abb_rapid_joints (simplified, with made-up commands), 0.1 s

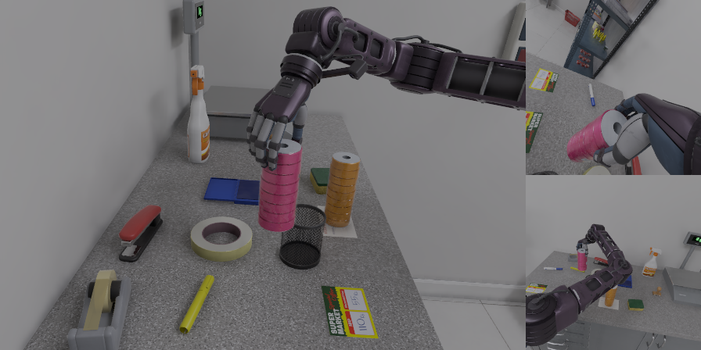R joints 87 42 -70 83 -84 71 163, 572 -122 250, 1 0 -100, 54 84 1, 57, tips 13 6 105, 18 75 105, 3 75 105, -10 70 103, -24 70 91. Torso joints 756. Camera 594 453 499, 1 -90 -44, -100 -4 5
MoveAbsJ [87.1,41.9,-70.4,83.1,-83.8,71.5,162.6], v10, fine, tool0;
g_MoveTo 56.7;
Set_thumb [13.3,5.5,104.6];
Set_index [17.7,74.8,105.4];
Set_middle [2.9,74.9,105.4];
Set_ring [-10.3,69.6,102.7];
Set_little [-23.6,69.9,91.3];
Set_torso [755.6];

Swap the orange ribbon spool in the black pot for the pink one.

MoveAbsJ [85.2,51.2,-68.7,90.7,-81.1,72.4,161.0], v400, fine, tool0;
g_MoveTo 41.7;
Set_thumb [14.0,24.1,103.5];
Set_index [16.9,64.6,105.3];
Set_middle [3.9,67.9,104.9];
Set_ring [-10.1,68.2,102.6];
Set_little [-23.5,70.0,92.0];
